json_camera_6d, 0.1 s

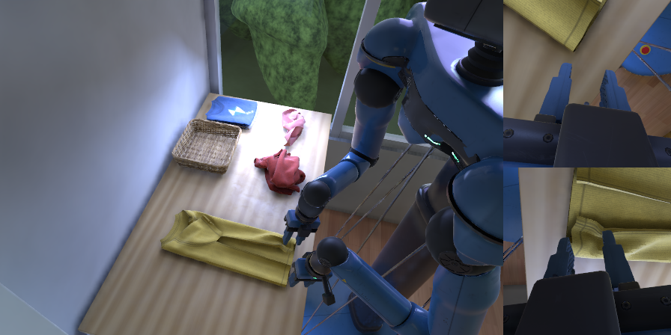R 131 233 1090, -23 72 66, -97 -9 -24, 35. L 142 338 999, -25 58 77, 97 9 24, 35. Base. Camera 1036, 3 -66 -75
{"right": {"position": [0.131, 0.233, 1.090], "rotation": [0.107, 0.692, -0.714, -0.968, -0.092, -0.235], "gripper": 0.035}, "left": {"position": [0.142, 0.338, 0.999], "rotation": [-0.065, -0.807, 0.586, 0.967, 0.094, 0.236], "gripper": 0.035}, "base": [0.000, 0.000, 0.000]}

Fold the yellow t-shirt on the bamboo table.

{"right": {"position": [0.131, 0.233, 1.090], "rotation": [0.107, 0.692, -0.714, -0.968, -0.092, -0.235], "gripper": 0.035}, "left": {"position": [0.142, 0.338, 0.999], "rotation": [-0.065, -0.807, 0.586, 0.967, 0.094, 0.236], "gripper": 0.035}, "base": [0.007, 0.020, -0.113]}
